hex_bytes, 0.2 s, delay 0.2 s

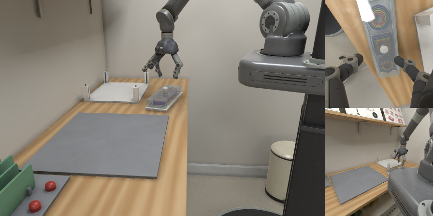R 24 315 1366, 1 100 2, -84 0 55, 69, tips 0 -47 176, 30 125 157, 0 45 178, -30 125 156. Camera 472, 0 35 94, 100 1 0

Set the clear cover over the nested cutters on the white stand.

8616C375B8008008008A8800800800800800800800800800800800800
